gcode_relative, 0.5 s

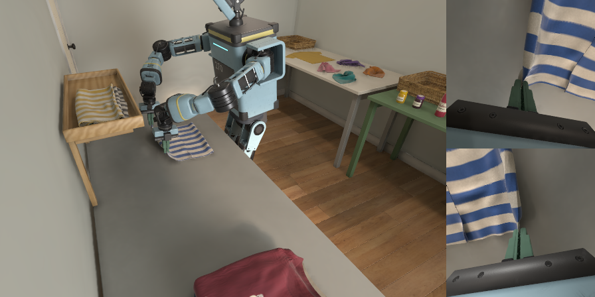R 495 -116 876, 8 0 -100, 100 1 8, 2. L 495 199 880, 8 0 -100, -100 0 -8, 2. Base. Camera 715 1285 1611, -36 -75 -56, -90 44 0

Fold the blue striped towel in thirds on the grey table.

T1 G91 G1 X-68.5 Y0.0 Z33.4 A-0.1 B-5.8 C-0.1 S0.0
T2 G91 G1 X-68.3 Y1.0 Z33.1 A-0.2 B-5.8 C0.0 S1.2
